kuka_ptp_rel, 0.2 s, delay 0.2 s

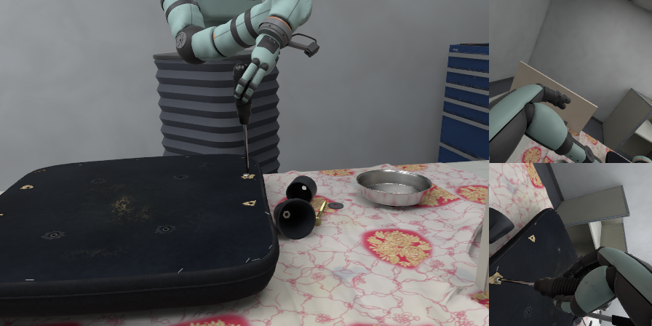R joints 33 21 4 77 23 -140 90, 469 -455 239, -44 -24 -86, 46 -89 1, 26, tips 12 20 104, 17 58 105, 2 59 105. L joints 65 50 -35 86 -91 50 -137, 575 74 577, -13 -95 -30, -99 12 2, 81, tips 13 10 103, 18 -89 104, 3 -89 105. Torso joints 375. Camera 983 -1083 354, -61 73 -29, 77 63 -4

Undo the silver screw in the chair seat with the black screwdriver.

R: PTP_REL {A1 0.16, A2 -0.28, A3 0.58, A4 0.73, A5 -0.04, A6 -0.93, A7 -0.24}
R: GRIP(11.5)
L: PTP_REL {A1 -0.05, A2 0.07, A3 0.04, A4 0.09, A5 0.02, A6 -0.01, A7 0.02}
